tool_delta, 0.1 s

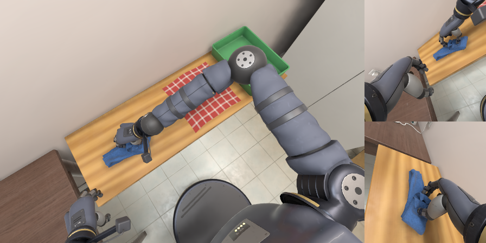R -213 719 170, -7 100 0, -100 -7 -4, 42, tips 15 17 124, 24 75 126, 7 74 125, -10 41 63, -21 39 59. L -245 598 -50, 0 100 0, 58 0 -81, 50, tips 15 -14 124, 24 -79 126, 6 -79 125, -10 -40 66, -21 -40 59. Base. Camera 751, -1 94 34, 100 1 0

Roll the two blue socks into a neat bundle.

R500500487500500500505t500499500i499503499m500504500r500500502l500500501 Lt500500500i500500500m500500500r500500500l500500500 B500500500
